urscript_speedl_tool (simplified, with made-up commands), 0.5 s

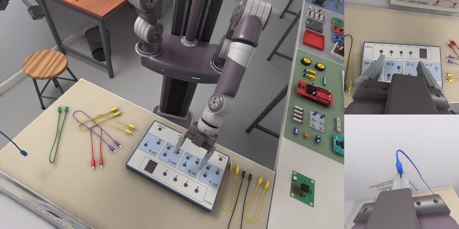R -354 253 305, -20 33 -92, -88 35 32, 3. L 140 642 250, -32 81 -48, -83 0 55, 90. Base. Camera 806, 10 83 55, 99 -12 0

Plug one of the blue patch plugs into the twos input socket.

right: speedl(in_tool([-0.031, -0.105, -0.010, 0.31, -0.20, -0.09]), a=5)
right: rq_move(255)
left: speedl(in_tool([0.000, 0.000, 0.000, 0.00, 0.00, 0.00]), a=5)
left: rq_move(11)
set_base([0.000, 0.000, 0.000])
